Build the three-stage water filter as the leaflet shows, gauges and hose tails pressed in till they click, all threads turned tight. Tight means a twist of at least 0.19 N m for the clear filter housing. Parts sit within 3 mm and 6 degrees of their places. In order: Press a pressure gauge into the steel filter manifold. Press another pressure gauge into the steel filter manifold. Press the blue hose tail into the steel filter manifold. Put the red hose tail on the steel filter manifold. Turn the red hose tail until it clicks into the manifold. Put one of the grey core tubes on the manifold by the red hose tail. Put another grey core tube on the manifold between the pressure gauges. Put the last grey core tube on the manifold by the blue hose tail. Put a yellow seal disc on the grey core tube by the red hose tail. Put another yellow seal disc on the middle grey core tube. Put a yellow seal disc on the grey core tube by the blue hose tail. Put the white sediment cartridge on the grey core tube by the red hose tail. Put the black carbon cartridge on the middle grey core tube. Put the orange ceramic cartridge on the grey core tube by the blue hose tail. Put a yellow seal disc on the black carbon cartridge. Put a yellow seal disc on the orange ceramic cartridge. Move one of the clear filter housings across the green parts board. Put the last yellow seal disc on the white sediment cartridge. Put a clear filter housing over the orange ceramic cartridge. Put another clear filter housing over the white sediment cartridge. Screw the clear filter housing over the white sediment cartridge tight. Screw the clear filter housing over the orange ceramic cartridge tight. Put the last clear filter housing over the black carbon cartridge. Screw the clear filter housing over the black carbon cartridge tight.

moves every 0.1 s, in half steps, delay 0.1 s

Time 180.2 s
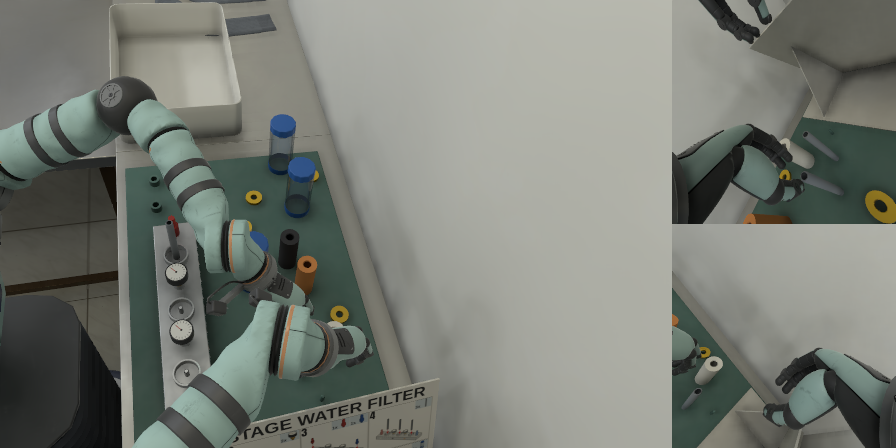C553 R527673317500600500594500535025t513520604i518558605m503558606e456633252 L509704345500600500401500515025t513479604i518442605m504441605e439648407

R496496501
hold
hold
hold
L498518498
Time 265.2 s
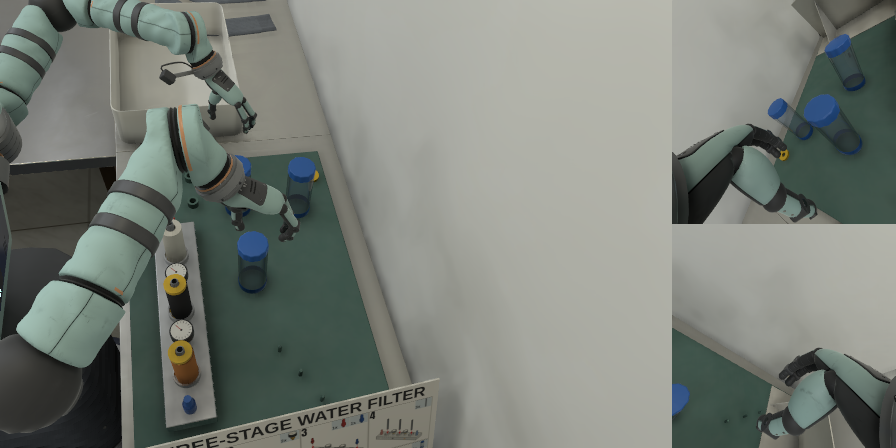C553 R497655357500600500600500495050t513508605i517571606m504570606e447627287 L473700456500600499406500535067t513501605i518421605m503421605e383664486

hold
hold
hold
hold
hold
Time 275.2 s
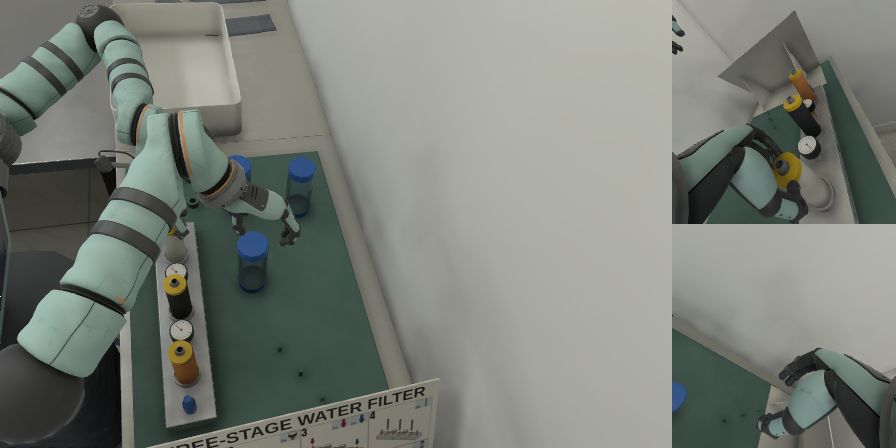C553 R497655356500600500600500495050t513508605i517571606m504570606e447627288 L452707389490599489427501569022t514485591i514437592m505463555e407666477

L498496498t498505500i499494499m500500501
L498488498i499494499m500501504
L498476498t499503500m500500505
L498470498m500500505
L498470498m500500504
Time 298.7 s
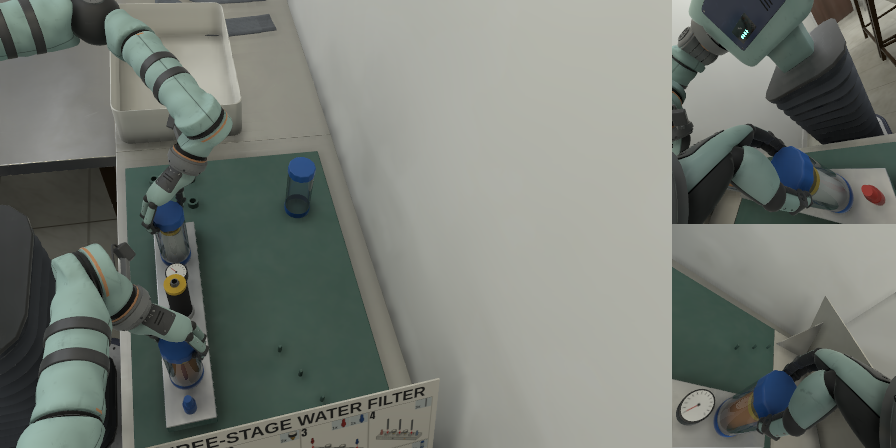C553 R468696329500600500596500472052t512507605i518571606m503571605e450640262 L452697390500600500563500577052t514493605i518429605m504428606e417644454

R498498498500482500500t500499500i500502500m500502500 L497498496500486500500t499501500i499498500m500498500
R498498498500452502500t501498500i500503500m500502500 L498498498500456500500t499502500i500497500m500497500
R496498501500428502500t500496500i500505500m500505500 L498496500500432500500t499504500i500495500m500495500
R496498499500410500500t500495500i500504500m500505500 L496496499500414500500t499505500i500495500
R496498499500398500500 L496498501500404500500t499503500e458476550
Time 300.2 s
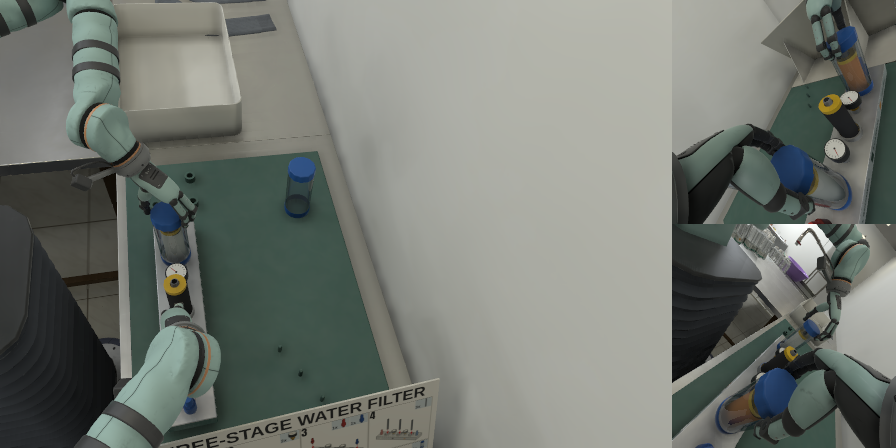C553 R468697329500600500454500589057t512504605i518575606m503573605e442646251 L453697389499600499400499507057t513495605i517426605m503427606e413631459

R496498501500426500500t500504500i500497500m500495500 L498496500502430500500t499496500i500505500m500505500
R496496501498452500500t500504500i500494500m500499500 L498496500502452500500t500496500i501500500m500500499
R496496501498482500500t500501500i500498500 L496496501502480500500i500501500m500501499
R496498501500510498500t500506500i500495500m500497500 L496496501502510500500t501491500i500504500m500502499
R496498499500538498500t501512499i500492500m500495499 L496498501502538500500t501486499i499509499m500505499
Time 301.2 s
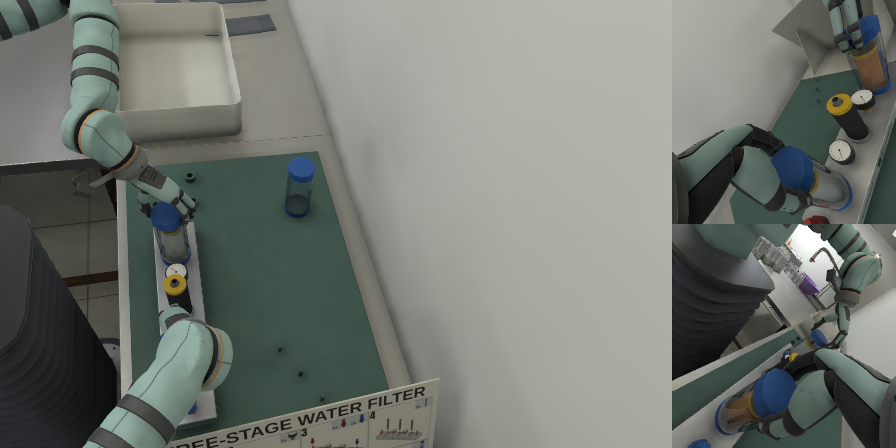C553 R468697329500600499476501597051t512507604i518572605m503571605e437642244 L452697389499600501405499531051t513492605i518428605m503429605e407634466

R498498498502598500500 L496500503498596502500
R496498499502596500500 L498500502498594502500
R496498501500596500500 L500500500498592500500
R496498503500598500500 L500500500498594500500
R496498503502600498500 L498498500498596500500
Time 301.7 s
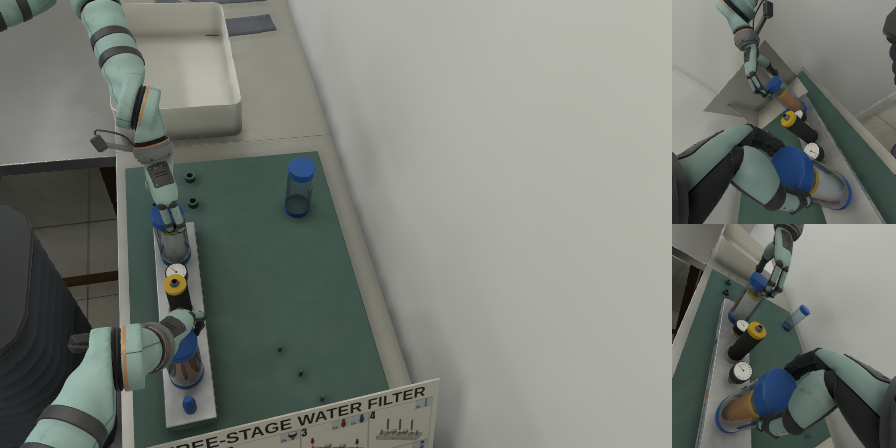C553 R467697329499600499563502577051t512508605i518572605m503571605e434639242 L453697389500600502464499593051t514492605i518429605m503429605e405635467

R498498502502602498500 L498498500498596502500
R498496502500598498500 L498500498498594502500
R498496502500588498500 L498498498498586500500
R498496502499570496500t501507500i500495500m500497500e545494563 L498498498500568500500t499492500i500504500m501502500
R498496502500548498500t500501500i500501500m500501500 L498498498500548500500t500499500i500499500m500499500
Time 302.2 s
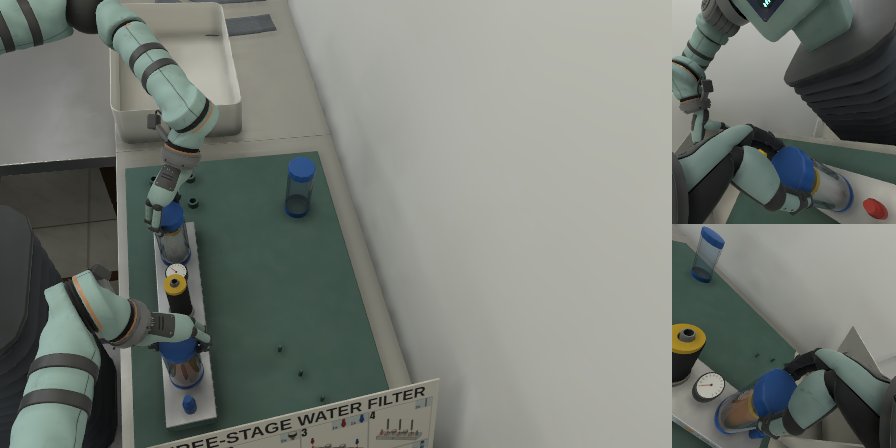C553 R467697329499600500600501507051t512508605i518572605m503571605e444643253 L453697389501600500541500591051t514493605i518429605m503429605e413643459

R498496502500528498500t500499500 L498498498500528502500t500501500
Rt501499500i500502500m500502500 Lt500501500i500498500m500498500
Rt501499500i500503500m500503500 Lt499501500i500498500m500497500
R498496500t501498500i500503500m500503500 Lt499502500i500497500m500496500
Rt501495500i500505500m500505500 Lt498505500i500495500m500495500
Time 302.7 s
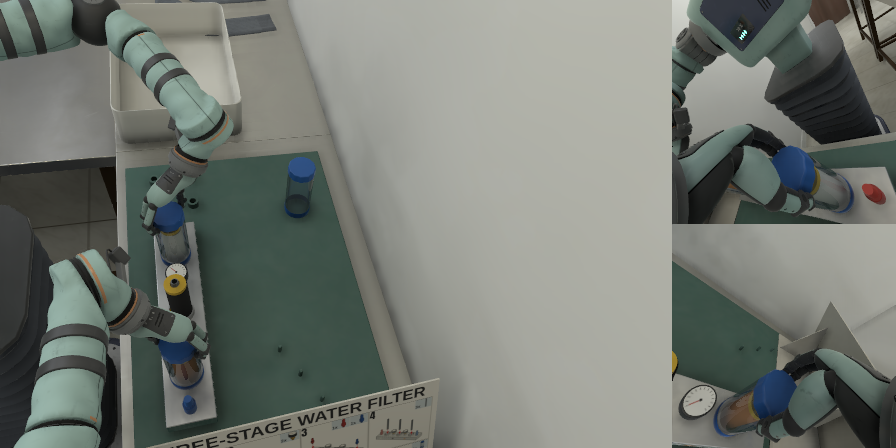C553 R467697329500600500599500483056t512505605i518574605m503574605e448641259 L453697389500600500561500579057t515496605i518427606m503427606e417643454

Ri500503500
Lt498503500
R498496500500494500500t500499500 L498496500500492498500t499500500
R498496500500482500500 L498496500500482498500
R496498501500460500500 L496498501500462500500e482492525
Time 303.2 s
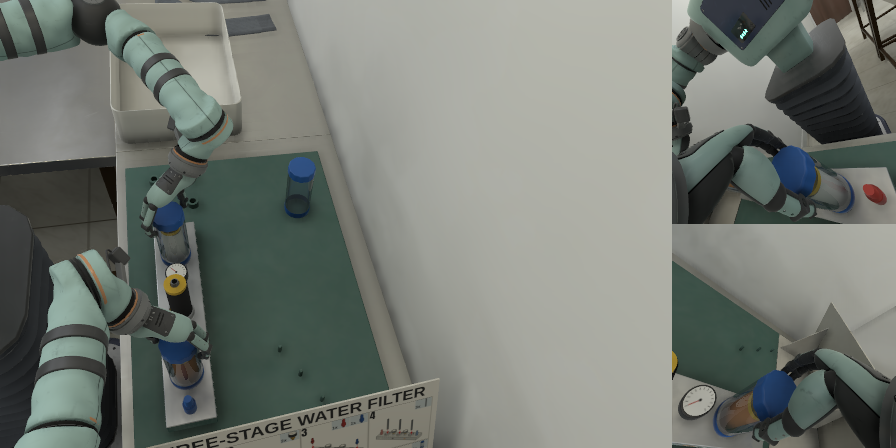C553 R468697329500600500599500485065t512501605i518578605m503578605e448641259 L453697389500600500559500581065t513500605i518422606m503423606e416643455

R496500501498436500500 L496498501500438500500
R496498499500418500500 L496496501500422500500
R496496499500406502500 L496498501500412500500
R498496498500400502500 L498498500500408500500
R498498498502398502500 L500498502500406498500
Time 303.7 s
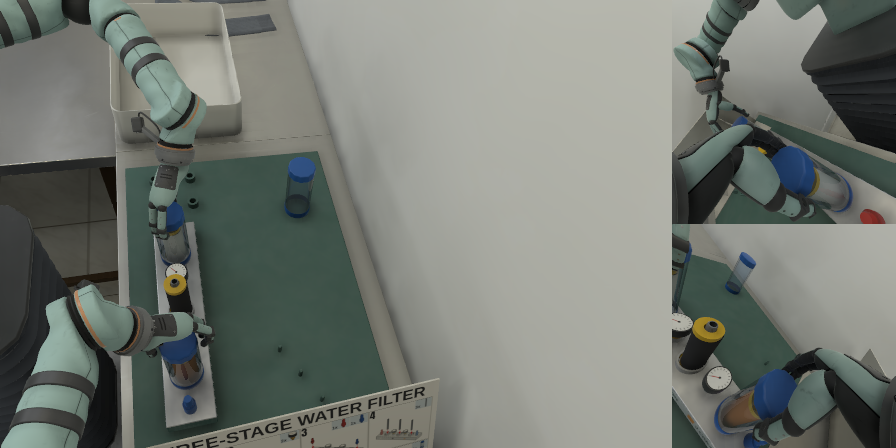C553 R467697329500600499588501547065t512501605i518578605m503578605e438641245 L453697389500600501502499600065t513500605i518422606m503422606e408639465

R500498500502400500500 L500498502500406498500
R502496500502406500500 L498496500500410500500
R502496502502408502500 L498496498500412500500
R500496502502404502500 L500496500500408498500
R498496502502400500500t500505500i499493500m500495500 L500496500499404496500t500496500i500504500m500505500
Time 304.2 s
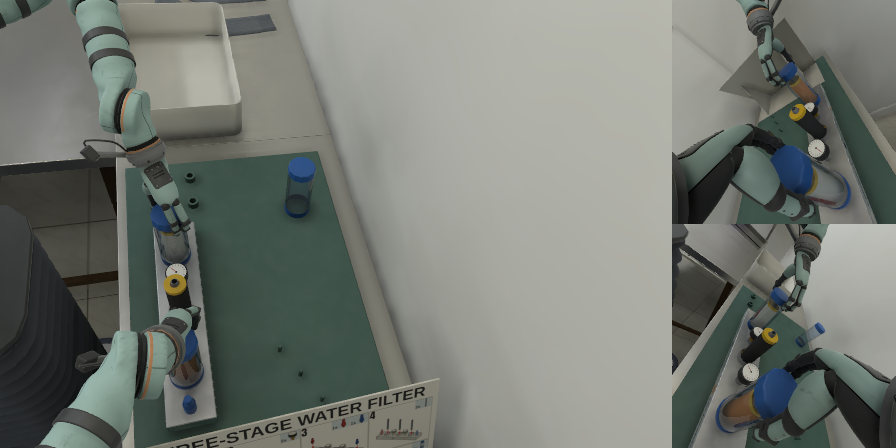C553 R468697329500600499516501599065t512501605i518578605m503578605e435638242 L452697389499600501425498566065t513500605i518422606m503422606e405629467

R496496503500398500500 L500496500499404496500
R496498501500402500500m500495500 L500496500500408498500i500504500e549488443
R496496501500410500500t500504500i500499500m500495500 L500496500500414500500t500496500i500504500m500505500
R496496501500426500500t500504500m500495500 L498496500502430500500t500496500i500504500m500505500
R496498501498450500500t500504500m500495500 L498498500502452500500t500496500i500504500m500505500
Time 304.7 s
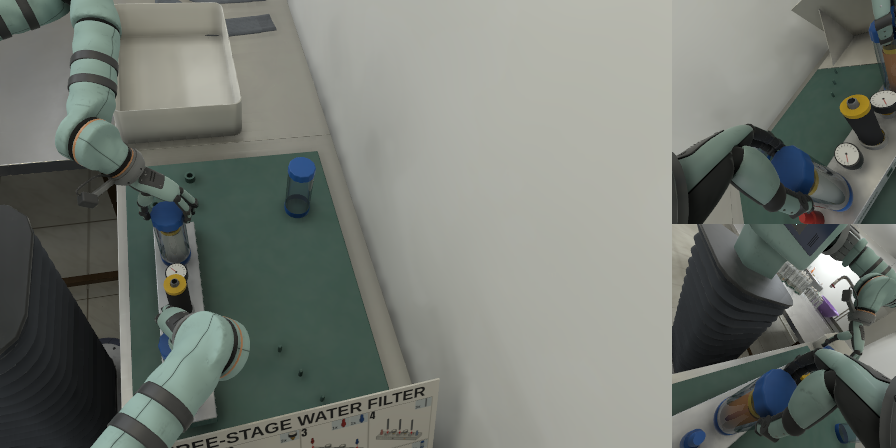C553 R468697329500600501431499572055t513505605i517573605m503572605e445645254 L453697389499600499401499486056t513496605i518427606m503427606e415628455

R496498501498476500500t500502500i500497500m500499500 L496498501502476500500t500499500i500501500m500501500
R496498501498504500500t500507500i500493501m500498500 L496496501502504500500t501494500i500503500m500502499
R496498499500534498500t500512499i500490500m501496499 L496498501500530500500t502489500i499507500m500504499
R496498499500560498500t500514499i500490500 L496498501500556500500t501486500i499509500m500505499
R498498500500578500500t502514499i500490499m500494499 L496498501500576500500t500487499
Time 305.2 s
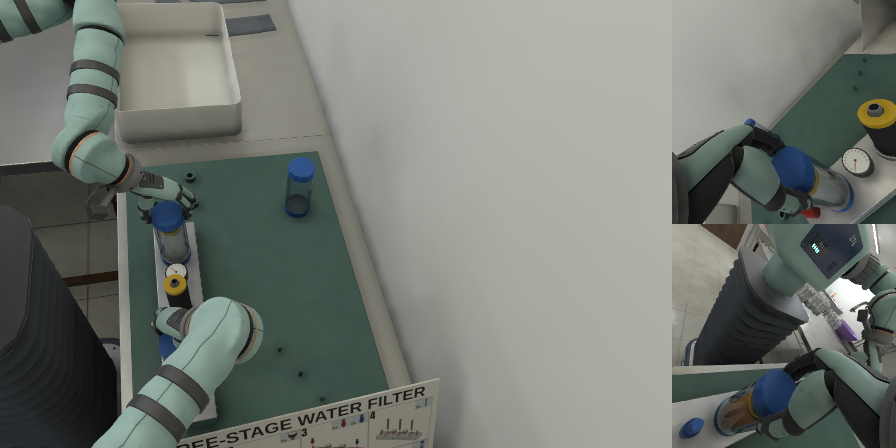C553 R467697329500600501427500568052t511507604i518571605m503571605e445646254 L453697389500600500402500480052t513493605i518428606m503429605e415629455

R498498500500592500500t503514499e460478446 L496498501498588500500t500487499i500510499m501506499
R498498498500600498500 L496500501498594500500
R498498498500600498500 L496500501500598502500
R498498498502598500500 L496500501500596502500
R498498498502596500500 L498500500498592500500
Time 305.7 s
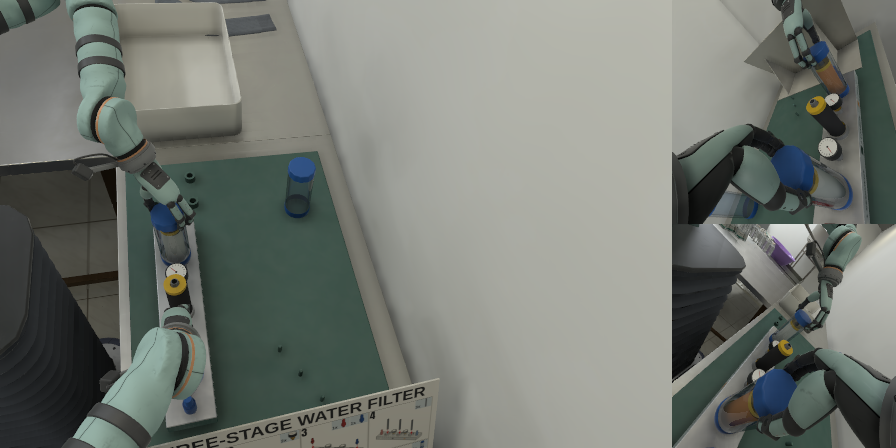C553 R468697329500600499497501600051t512507604i518571605m503571605e436639243 L452697389499600501416499554051t513492605i518428605m503429605e405631467

R496498499500594500500 L498498500498588500500
R496498501500596500500 L498498500498590500500
R496498501500598498500 L498498500498596500500
R496498503500600498500 L498498500498598500500
R498498502502598498500 L498498498498594500500
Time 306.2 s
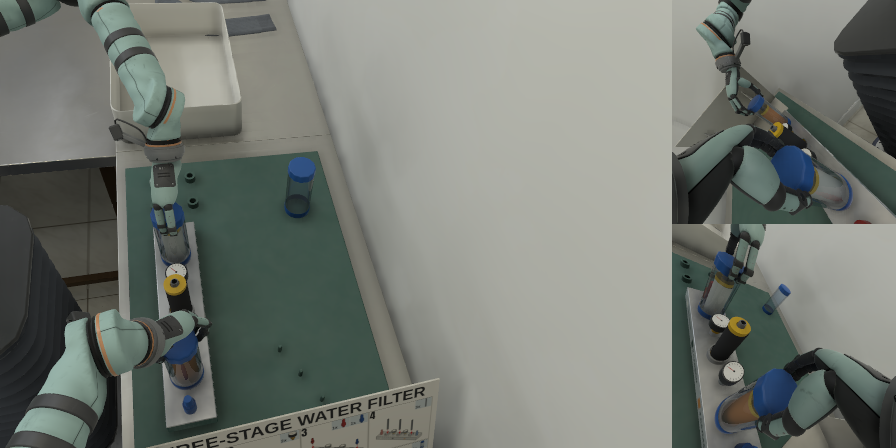C553 R467697329499600499577501564051t513508604i518572605m503571605e435638243 L453697389500600501487499599051t513493605i518428605m503429605e407635466

R498498502502592498500 L498498498500588500500t499487499
R498496502500578498500t501509500i499493500m501497500 L498498498500576500500t499491500i500506500m500504500e538508451
R498496502498556498500t500502500i500499500m500499500 L498496498500552500500t500497500i500501500m500501500
R498496502498530498500t501500500i500501500m500501500 L498496500500528500500t500499500i500499500m500499500
R496496501500500498500t501500500i500502500m500502500 L498498500502500500500t500501500i500498500m500497500
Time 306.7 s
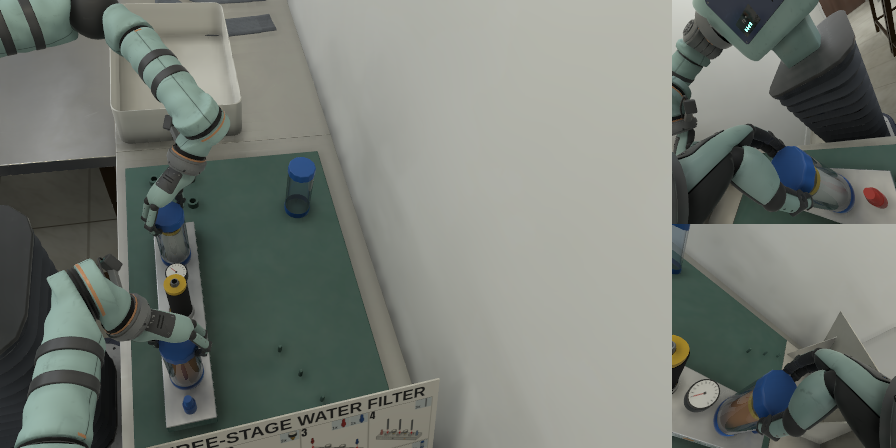C553 R468697329500600500600500493052t512506604i518571605m503570605e447641257 L453697389500600500557500582052t514494605i518429605m503430605e416641455

R496496501500474500500t501499500i500503500m500503500 L496498501502474500500t499501500i500497500m500497500
R496498501500448500500t501498500i500503500m500503500 L496498499502448500500t499502500i500497500m500497500
R496498501500426500500t500495500i500505500m500506500 L496498501500428500500t500505500i500495500m500494500
R496498499500410500500 L496498501500414500500e459476547
R498496498500402500500t500497500 L498498500500406498500t500503500
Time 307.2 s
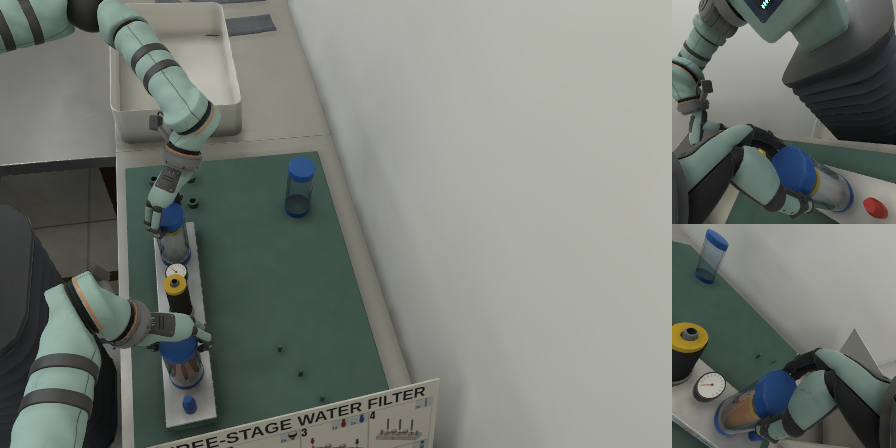C553 R467697329500600499597500525059t512503604i518575605m503574605e441642249 L453697389500600501528499596059t513497605i518425605m503426605e412640461

R498496500500400502500 L498498500502404498500
R498498500502400502500 L498496502500406500500t499500500
R502496500504406499500 L500496502498412500500
R502496500502412500500 L498498498500416500500
R500496502500408500500 L498498498500410498500e504528501
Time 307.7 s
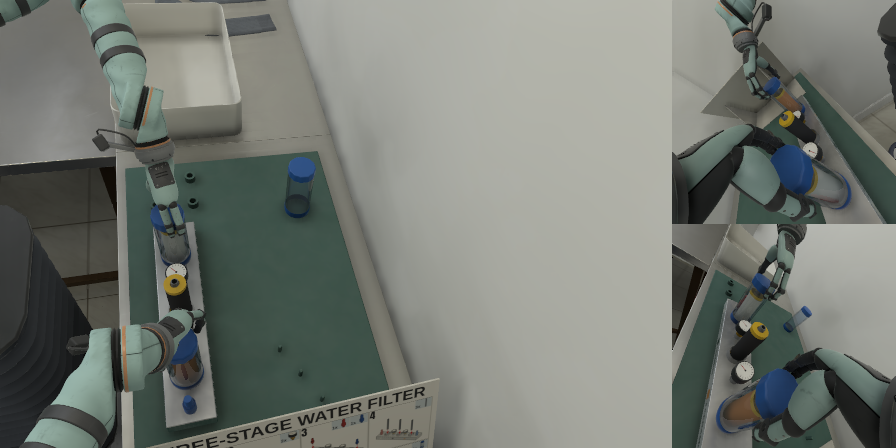C553 R467697329500600499539501592065t512500604i518578605m503578605e434637241 L452698390499600501444499583065t513500605i518422605m503422605e405626466

R498496502500402500500t500503500i500497500m500498500 L502496500499404496500t500499500i500503500m501502500
R496496503502400502500t500506500i500494500m500495500 L502494502499402496500t500496500i500505500m501505500
R496496503502402502500 L500496502500404498500i500505500
R498496500500408500500t500505500i500494500m500495500 L500496500502410498500t500496500i500505500m500505500
R498498500498416500500t500505500i500494500m500495500 L498496498502420498500t500496500i500505500m500505500
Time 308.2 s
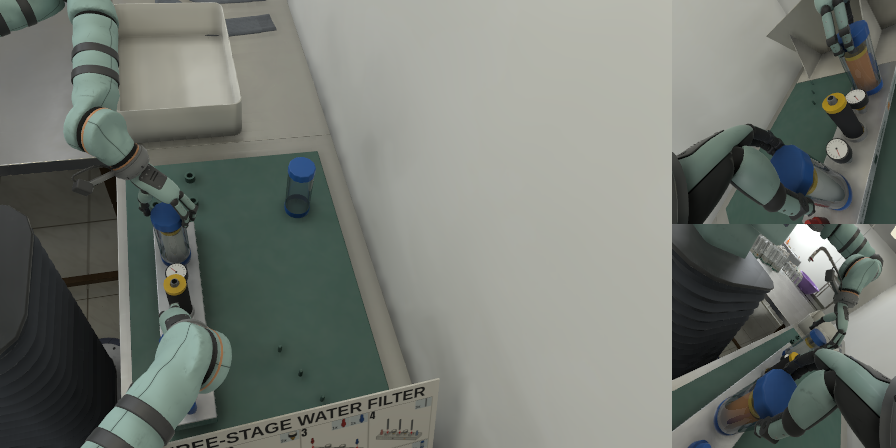C553 R468697329500600501451499587056t513505604i518573605m503574605e442644250 L452698389499600499400499510059t513497605i518426605m504426605e411630461

R496498501498438500500t500499500i500499500m500495500 L498496500502442500500t500496500i499500500m500505500
R496496501500462500500t500501500m501500500 L498496502502462500500t500496500m499500500
R496496499500482498500t500506500i500495500m501499500 L494496501502480500500t500499500i499502500m499500500
R496498499498494498500t500512499i500492500m501497499 Lt501494500i500506500m500502499
Rt501515499i500490500m500495499 Lt501489499i500510499m500505499
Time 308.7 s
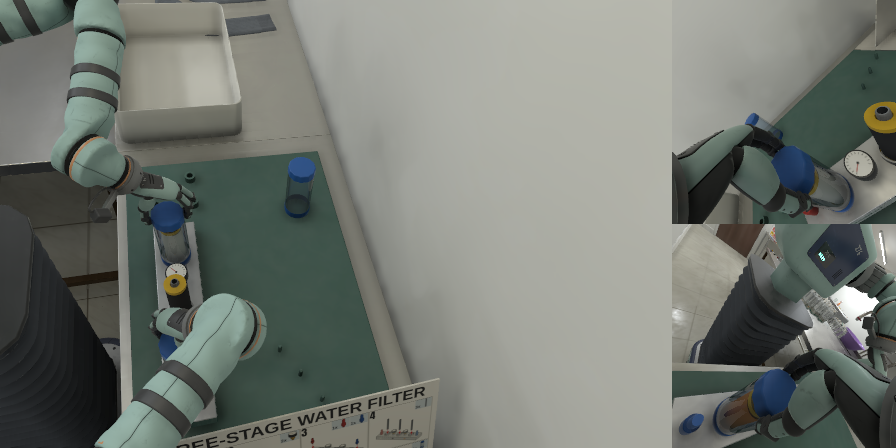C553 R468697329500600501415499553054t513506604i518573605m503572605e448646260 L453697389500600500407500462054t512494605i518427605m503428605e419626449

L498498500t501487499i500511499m500506499
R498496500500502500500t501515499i499489500m500494500 Lt501487499i499511499m500506499
R498496500500512500500 L496496501500510500500t501486499
R496498501500524500500e491492483 L496498501500524500500
R496498501500546498500 L496498501500546500500e476518539
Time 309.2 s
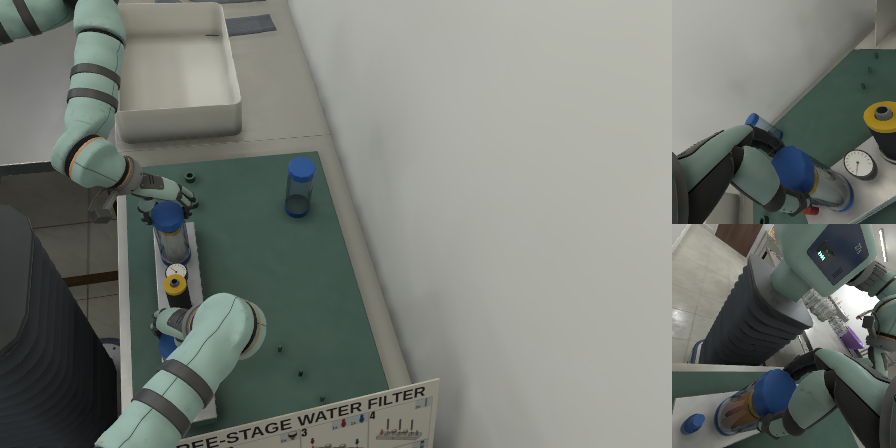C553 R468697329500600500417499555051t512508604i518572605m503571605e448645259 L453697389500600500406500465051t513493604i518429605m503429605e419627450

R498498500500570498500 L496498501498566500500
R498498500500586500500 L496498501498582500500
R498498498500596500500 L496498501500592500500
R498500498500600498500 L496498501500596500500
R498500498500600498500 L496500501498598502500
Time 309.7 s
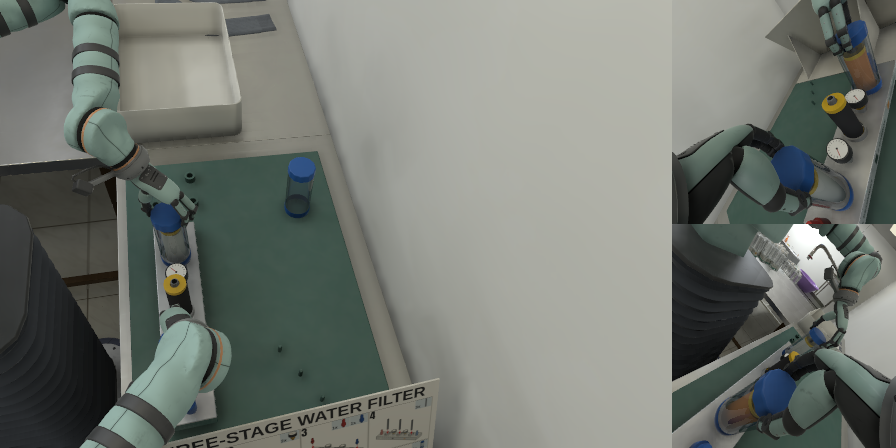C553 R468697329500600500469500595051t512508605i518572606m503571606e439641247 L453697389499600501404499528051t513493604i517429605m503429605e408631464

R498498498502596498500 L496500501498594502500
R498500498500592500500 L498500502498590500500
R496500501500594500500 L498500500498590500500
R496500501500598498500 L498498500498592500500t500488499i500512500m501506500
R498498500500600498500t503514499i500489499 L498498500498596502500
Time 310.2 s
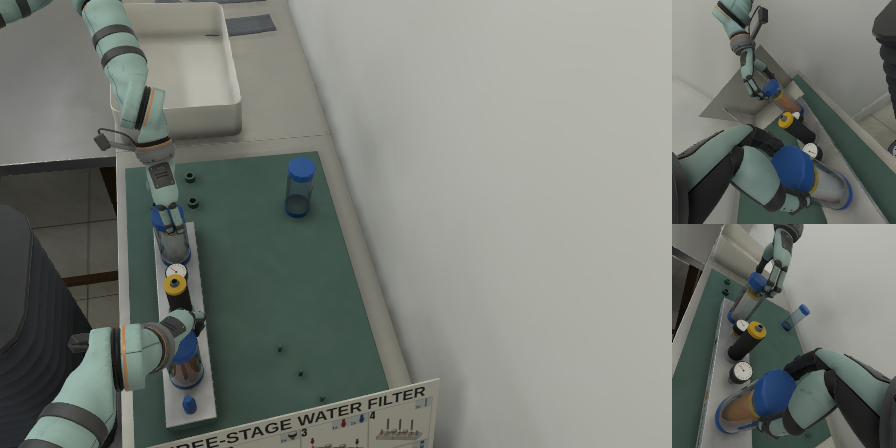C553 R467697329500600499556501583051t512508605i518572606m503571606e434635241 L453698389500600501461499592051t513492604i517428605m503429605e405630467

R498498502500600498500 L498498498498598502500
R498498502500596498500 L498498498498592500500
R498498500500586498500t502513499i500491499m500495499 L498498498500582500500t499488499i500510499
R498498502500566498500t501506500i500496500m500498500e543498560 L496498501500564500500t499494500i500504500m500502500
R498496502500544498500t499500500i500501500m500501500 L498498500500542500500t500499500i500499500m500499500
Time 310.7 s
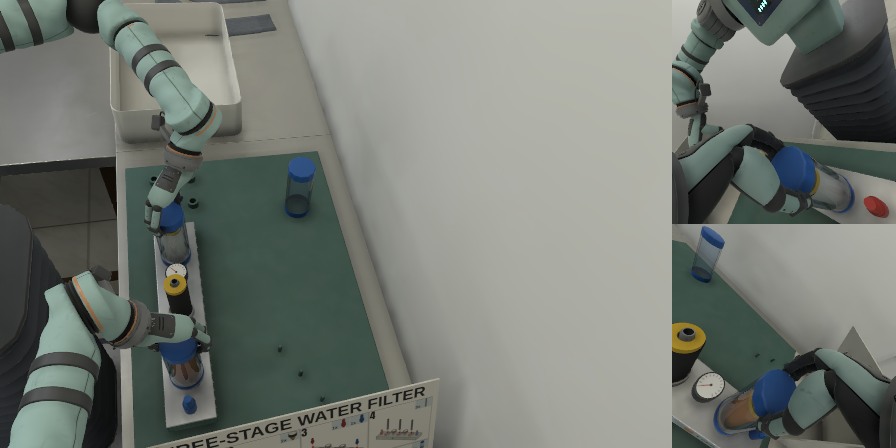C553 R467697329500600500600500501051t513507605i518571605m503570605e446640256 L453698389500600500550500586051t513494604i518430605m503430605e415642456

R498496500498516498500t500499500i500502500m500502500 L498498500502514500500t500501500i500498500m500498500
R498496500498488500500t501499500i500502500m500502500 L498496500502486500500t500501500i500498500m500497500
R496498501500458500500t501499500i500503500m500503500 L496498499502460500500t500502500i500497500m500497500e482490525
R496498501500434500500t500497500i500504500m500504500 L496498499500436500500t500503500i500496500m500496500
R498498498500416500500t500495500i500504500m500505500 L498496500500418500500t500505500i500495500m500495500
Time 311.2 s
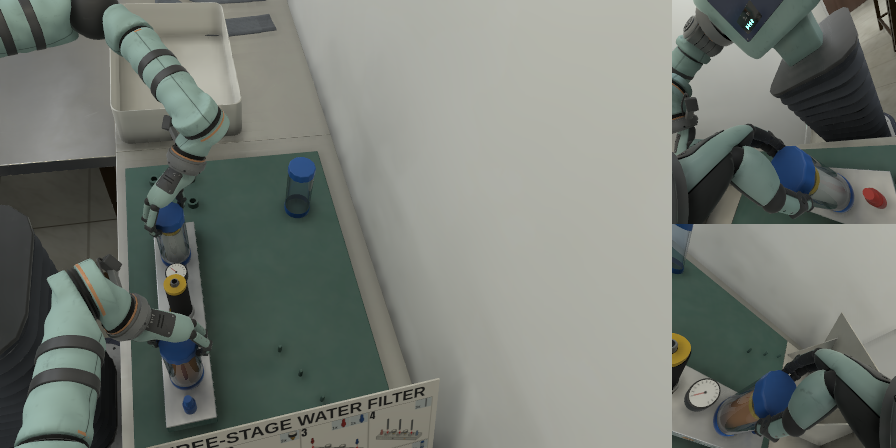C553 R468697329500600500600500504056t513505605i518573605m503573606e445640254 L453698389500600500548500588056t513496604i518427605m503427605e415641457

R498496500500406500500t500496500 L498496500500410500500t500503500
R496496501500400500500t500498500 L496498501500406500500e467450532
R498498498500398502500 L498498502502404498500
R500498498502404502500i499501500 L500498502500408498500
R502496500504412499500 L498496498498416500500e496470501
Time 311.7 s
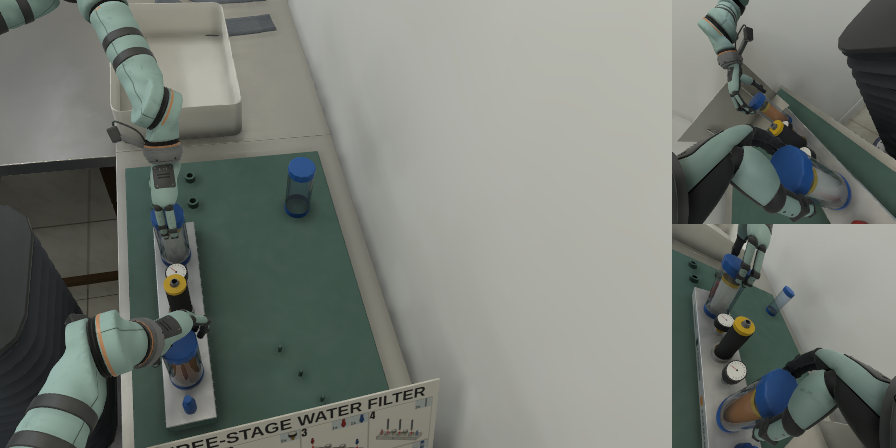C553 R467698329500600498554502584064t513501605i518577605m503577606e434636241 L452698390500600502458498591065t513499604i518422605m503422605e405626466

R502496502502412500500 L498496498500416500500e500520502
R500496502500406500500 L500498500500408498500
R498496502502402500500t500504500i500496500m500496500 L502496502499404496500t500495500i500504500m500504500
R496498503502400502500t500505500i500495500 L500496502499402496500t500494500m500505500
R496496503500402502500m500495500 L500496500500406498500i500504500
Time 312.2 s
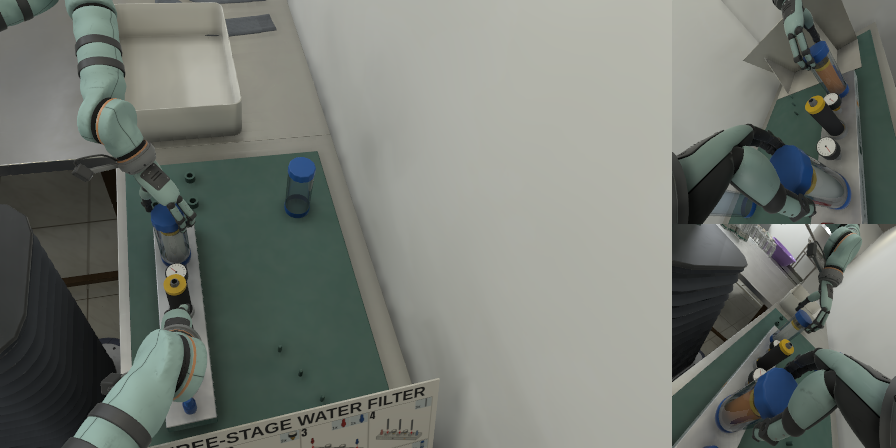C553 R468698329501600500469500595061t513502605i517576605m503576606e441641248 L452698389499600500404499528061t513498604i518424605m503424605e410630462

R496494501500410500500t500504500i500495500m500495500 L500496498502412498500t500495500i500504500m500505500e553482430
R496496501500424500500t500504500i500495500m500495500 L500496500502426500500t500495500i500505500m500505500
R498496500498448500500t500504500i500499500m500495500 L498496500502450500500t499500500m501500500
R496496501498474498500t500501500i500499500m500499499 L496496501502474500500t500499500i499500500m501500500
R496498501498502498500t500506500i500495500m500498499 L496496501502500500500t501494500i499502500m500502499
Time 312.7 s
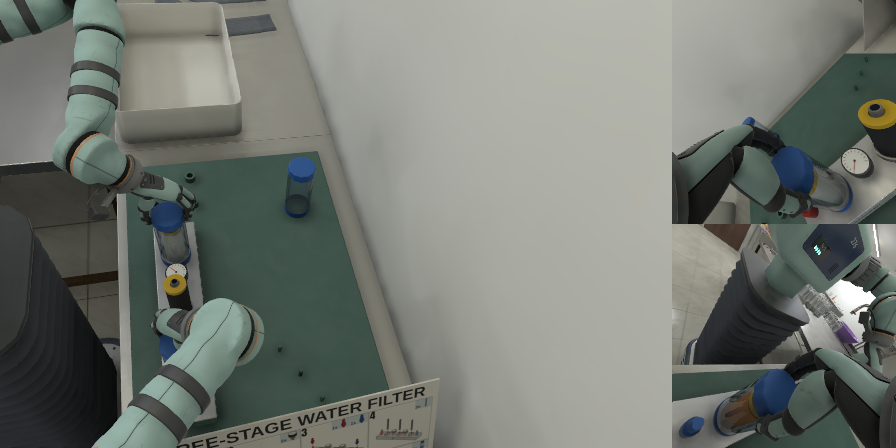C553 R468697329499600501416499554053t513507605i517573605m503572606e448644260 L453698389500600499407500464054t512494604i518428605m504427606e419626449

R496496501500530500500t500511500i500491500m500496499 L496498501502528500500t501488500i499506500m500505499
R496496501500558500500t500514499i500490500m501495499 L496498501500554500500t501485499i500509499m500506499
R498498500500578498500t501514499m500494500e467486451 L496498503498574500500
R498498500500590498500t502514499 L498498502500588500500t500486499i500510500
R498498500500598500500 L498498502500594500500i500509500
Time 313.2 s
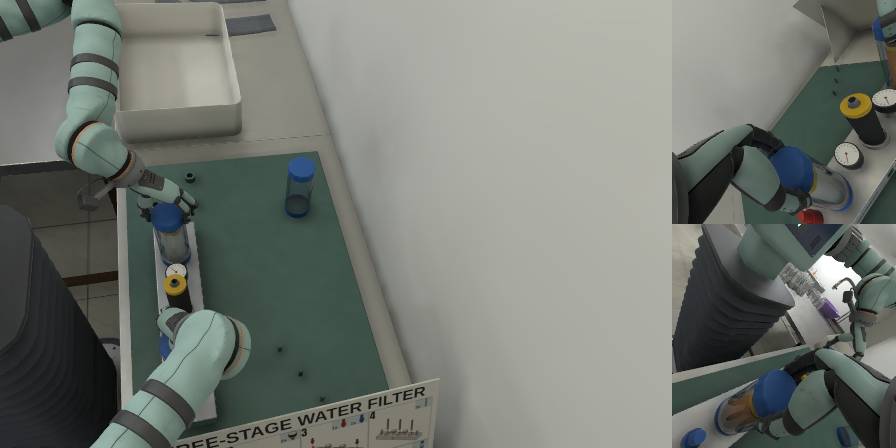C553 R468697329500600500442500581051t512507605i518572605m504571605e444643252 L453698389499600500400499499052t513492605i518429605m503428605e413630458

R498498500500600500500i500491499 L496500501498596502500
R498498498502598500500 L496500501498594502500m500506500
R498498498502592500500 L498500502498590500500
R496498501500590500500 L500498502498586500500e500500500
R496498501500594500500 L500498500498588500500e510540496
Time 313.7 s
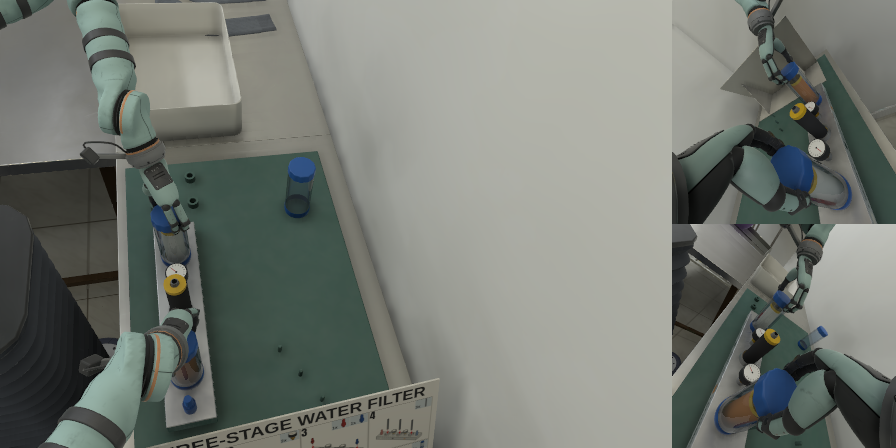C553 R468698329500600500528500596051t513508605i518572605m503571606e434635242 L452698389500600501436499577051t513492605i518428605m503428605e404629467

R496498501500598498500 L498500500498594500500
R498498502500600498500 L498498500498596502500
R498498502502600498500 L498498498498596502500
R498498500502594498500 L498498498498590502500
R498496502500582498500t502510499i499493500m500496499 L498498498500578500500t499489499i500507499m500504499
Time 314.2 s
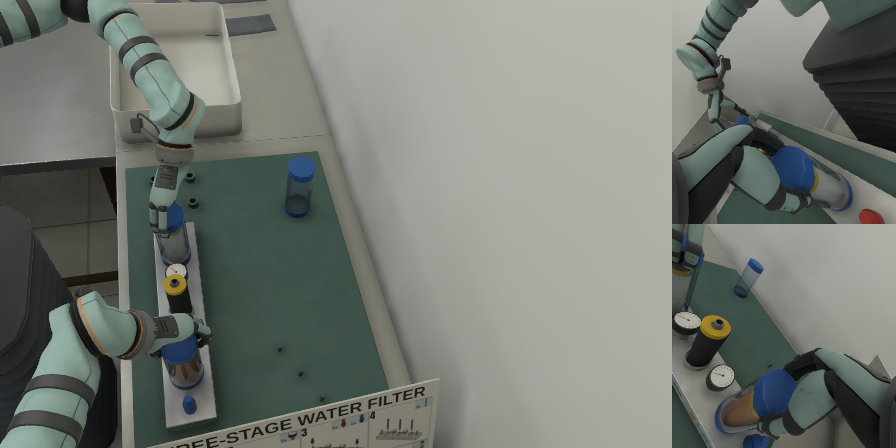C553 R467698329499600500596500527051t512508605i518572605m503571606e442640250 L453698390500600500526500597051t514492605i518429606m503429606e412642460

R498496502498560498500t500504500i500498500m500499500 L498498498500558500500t500496500i500502500m500501500
R498496502498538498500t499500500i500501500m500501500 L498498498500538502500t500501500i500499500m500499500
R498496500500518498500t500499500i500502500m500502500 L496496499500518502500t500501500i500498500m500498500
Rt501499500i500503500m500502500 L496498499t499502500i500498500m500498500
Rt501498500i500503500m500503500 Lt499502500i500497500m500497500
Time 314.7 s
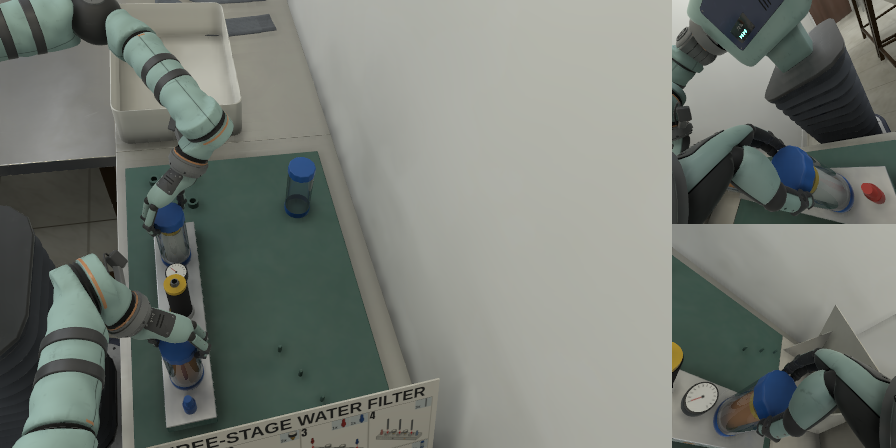C553 R468698329500600500599500488055t511505604i518573605m503572606e448639258 L453698389500600500561500579055t515495605i518427605m503427606e417643454

Rt501495500i500505500m500506500 Lt499505500i500495500m500495500
Rt501495500 Lt498505500i500496500
Rt501497500
R498498500500498500500 L498496500500498498500t499501500
R496496501500488500500 L498496500500488498500
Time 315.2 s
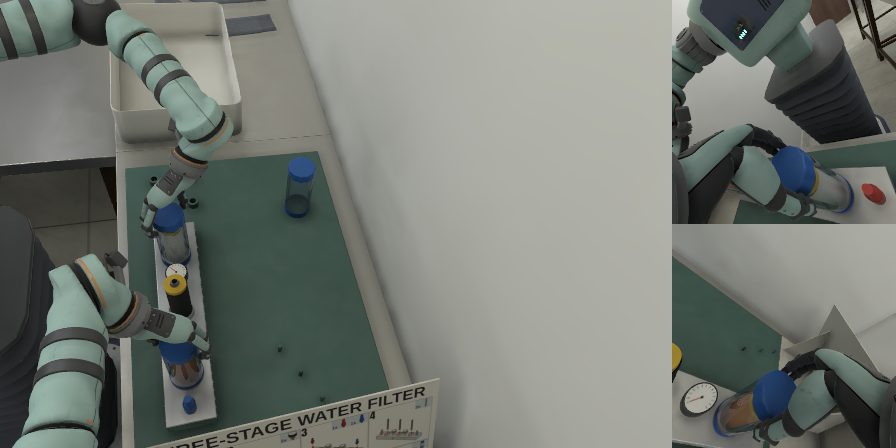C553 R468698329500600500599500488065t512501604i518578605m503578606e448640258 L453698389500600500561500580066t513500605i518422605m503422605e416643454

R496496501500472500500e486498478 L496498501500472500500e487492516
R496498501500448500500 L496498501500450500500
R496498501500428500500 L496496501502430500500
R496498499500412502500 L496498499500416500500
R498498498500404502500 L498496500500408500500
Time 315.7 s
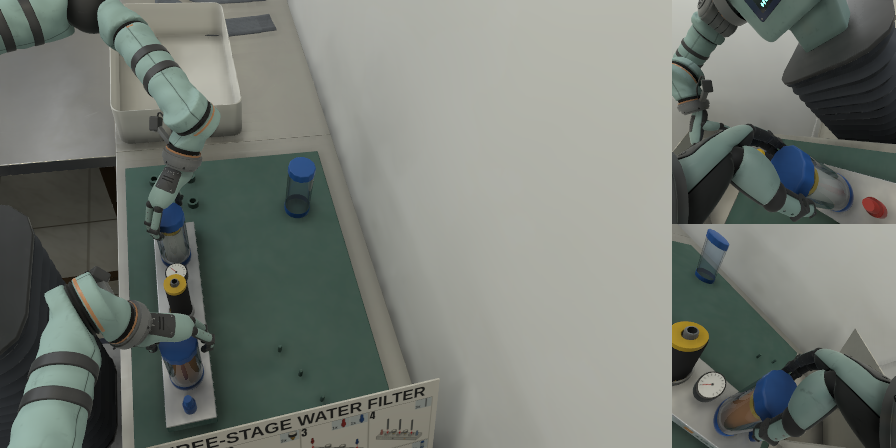C553 R467698329500600499594500533065t512501604i518578605m503578606e439639246 L453698389500600501520499598065t513500605i518422605m503422605e409640463

R498498498500400500500 L500496502500406500500
R500496500502400500500 L500498502500406498500
R502496500502406500500 L498498500500410498500
R502496500502412500500 L496496499500416500500
R500496502502412502500 L498498498500414500500
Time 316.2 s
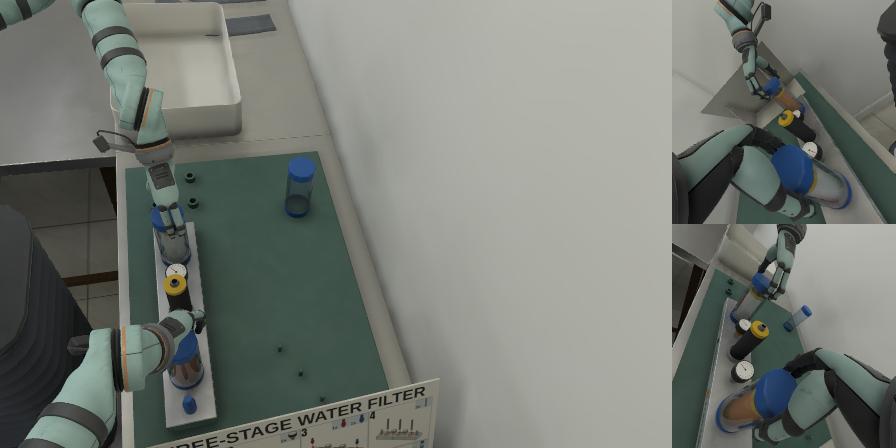C553 R467698329500600499531501595065t512501604i518578605m503578606e435635242 L452698389499600501438498579065t513500605i518422605m503422605e405628467

R498496502502404502500t500502500i500497500m500499500 L502496500500406498500t500499500i500501500m500501500
R496496503500400500500t500505500i500494500m500495500 L502494500499404496500t500496500i500505500m500505500
R496496503500400500500 L500496500499404496500
R496496503500406500500t500505500i500494500m500495500 L500496500500410498500t500496500i500505500m500505500e550488437
R496496501500416500500t500505500i500498500m500495500 L498496500502418500500t500496500i500505500m500505500
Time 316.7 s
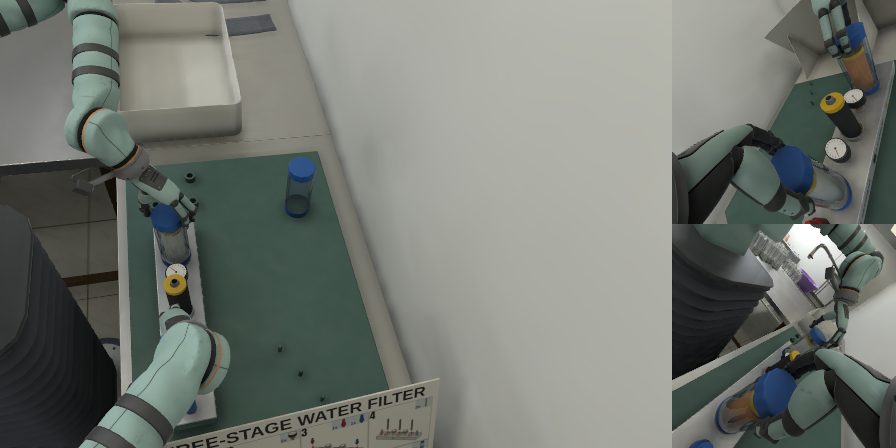C553 R468698329500600500444500583056t513505604i518573605m503574606e444642253 L452698389499600499400499503058t513497605i518426605m503426605e414629457

R498496500500438500500i500499500m500495500 L498496500502438500500t500496500i500505500m500505500
R496498501498460500500t500499500m500495499 L498498502502460500500t500496500i499500500m500500499
R496498501498488500500t500502500i500496500m501499499 L496498503502488500500t500498500i499501500m500501500
R496496501498516500500t500508500i500493500m501498499 L494498501502514500500t500493500i499504500m500502499
R496498501500546498500t500514499i500490500m501496499 L496498501500542500500t500488500i500509500m500505500
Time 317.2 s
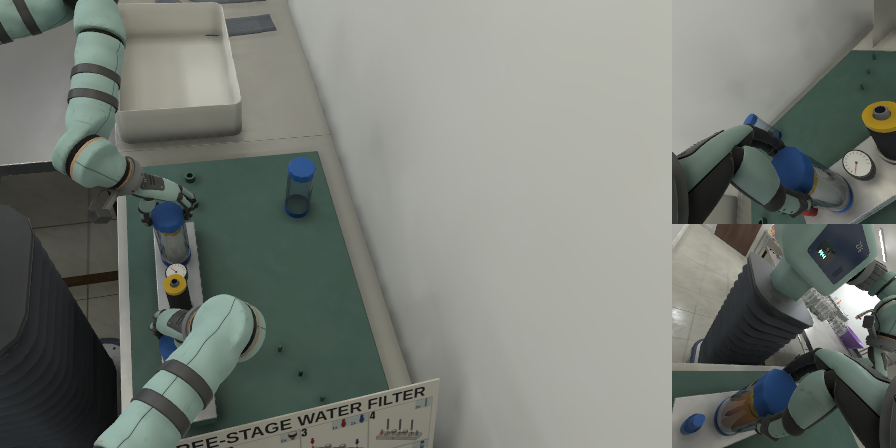C553 R468698329500600501416499555054t513506604i518573605m503571605e448644260 L453698389500600500406500465054t513495605i518428605m503428605e419626449

R498498500500568498500t501515499i499490500e472490456 L498498500500566502500t500487499i500510499
R498498500500584500500t502515499m500495500 L496498501500582500500t500486499i500510499m500506499
R498498500500596500500 L496498503498592500500i500510499
R498498500500600498500m500495500 L496500503498596500500e455496546
R498498498500600498500i500490499 L496500503500596500500
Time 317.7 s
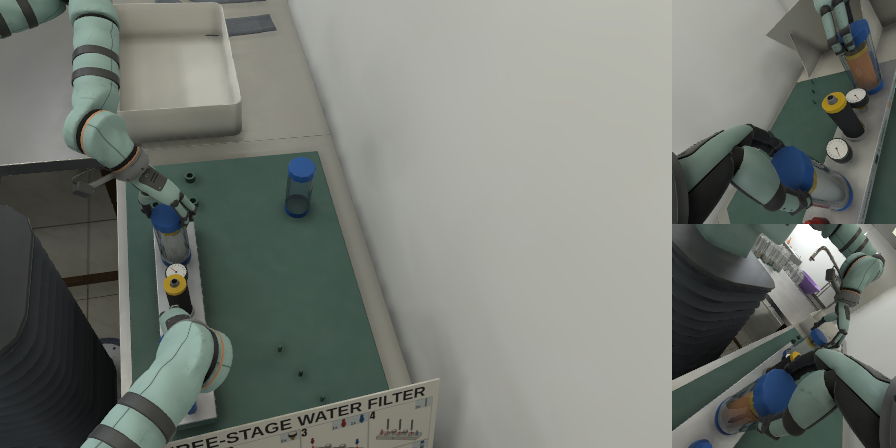C553 R468698329500600500468500595051t512507605i518571605m504571605e440640247 L453698389499600501404499527052t513493605i518429605m503429605e409632463

R498498498502596500500 L496500503500592502500
R496498501502590500500 L498500502498586502500e496494503
R496498501500590500500 L500498500498586500500e503540504
R496498501500594500500 L498498500498592500500
R498498502500598498500 L498498500498596502500
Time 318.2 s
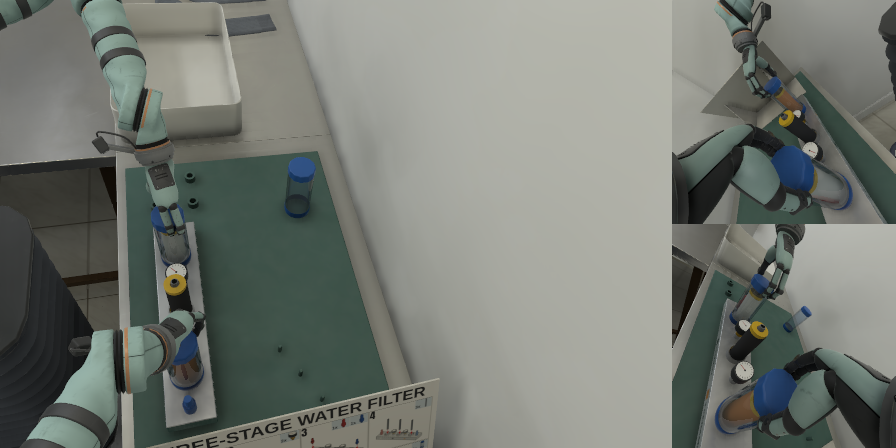C553 R467698329499600499554501584051t512508605i518572605m504572605e434634242 L453698389500600502458499591052t514493605i518429605m503429605e405631467

R498498502500602498500 L498498500498598502500t498487499
R498498500500598498500 L498498498498594500500
R498498502500588498500t503514499m500494499e553508570 L498498498498584500500
R498496502498570498500t501507500i499495500m500497500 L498498498498568502500t499493500i500505500m500502500
R498496500498548498500t500501500i500501500m500501500 L498498498500548502500t500499500i500499500m500499500
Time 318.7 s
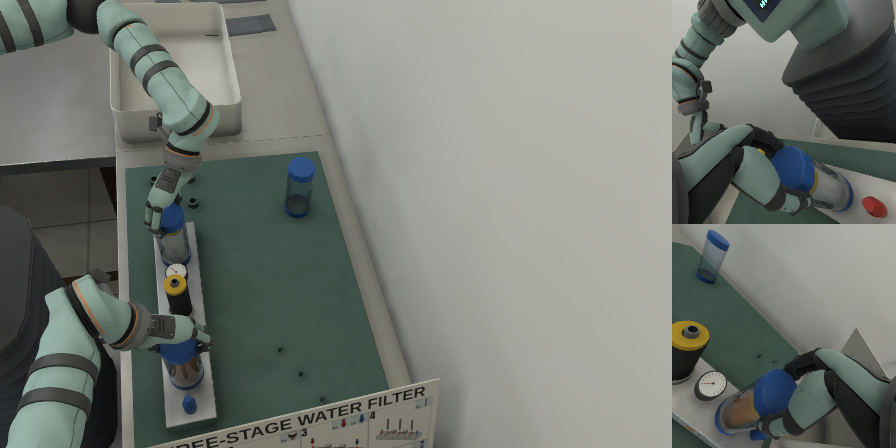C553 R467698329499600501600501510051t512508605i518571605m504571605e444638253 L453698389501600500542500591052t514493605i518429605m503430605e413642459

Rt500499500 Lt500501500
R498496502498492498500t500499500i500502500m500502500 L498496498500492500500t500501500i500498500m500498500
R498498500500464500500t500499500i500502500m500503500 L498496498500466500500t500502500i500498500m500497500
R498498498500440500500t500498500i500503500m500503500 L496498501500442500500t500502500i500497500m500497500
R498498498500420500500t500495500i500505500m500505500 L496498501500422500500t499504500i500495500m500495500e463484547
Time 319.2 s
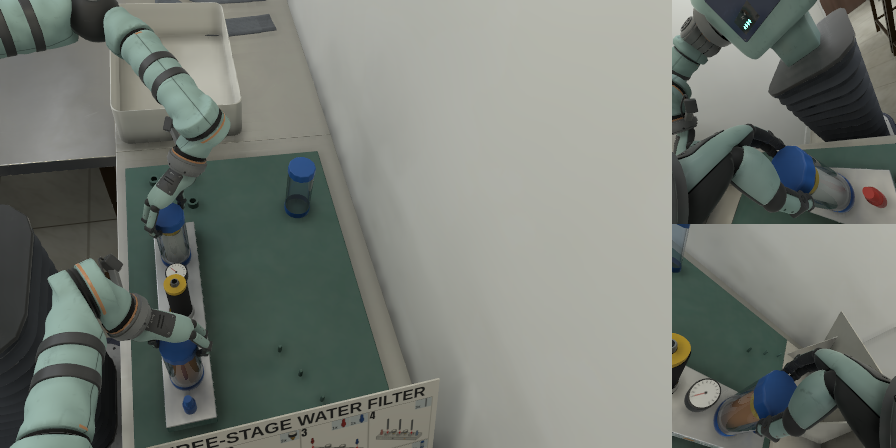C553 R468698329500600500600500501056t512505605i518573605m503573606e446638255 L453698389500600500550500586056t514496605i518427605m503427605e415643456

R496496501500406500500t501494500 L496496501500410500500
R498496498500400500500t501497500 L498496500500406500500
R498498498500400500500 L498498500502404500500
R500498500502402500500i499500500 L498498500500406500500
R502496500502408502500 L498496500498414498500m501499500
